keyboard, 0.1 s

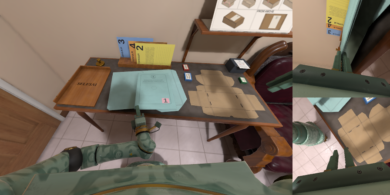R 484 278 251, -23 96 12, 45 0 89, 19. L -51 489 274, -23 10 97, 2 100 -9, 4. Base. Head -3 54. Camera 572, 0 81 58, 100 0 0

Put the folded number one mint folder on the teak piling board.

L> a19 r3 w1 x4
